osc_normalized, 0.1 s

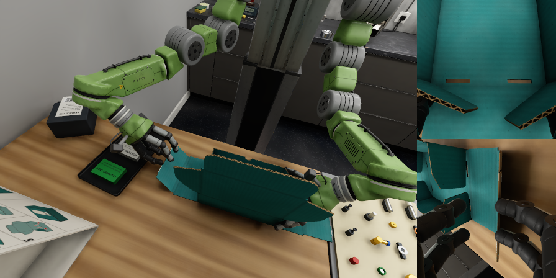R 560 -247 955, -2 72 -69, 3 -69 -72, 29, tips 19 -28 147, 18 17 144, -18 17 144, -18 -28 147. L 553 111 908, 2 -64 -77, -100 -1 -1, 126, tips 18 90 136, 18 -90 137, -18 -63 147, -18 69 146. Base. Camera 879 -54 1427, -67 -15 -73, -30 95 9

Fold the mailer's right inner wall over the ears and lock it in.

[0.000, 0.026, 0.027, 0.017, 0.002, -0.002, 0.50, 0.000, 0.000, 0.000, 0.000, 0.014, 0.003, 0.000, 0.014, 0.004, 0.000, 0.000, 0.000, 0.000, 0.003, -0.001, 0.000, 0.000, 0.000, -1.00, 0.000, 0.000, 0.000, 0.000, 0.000, 0.000, 0.000, 0.000, 0.000, 0.000, 0.000, 0.000, 0.000, 0.000, 0.000]
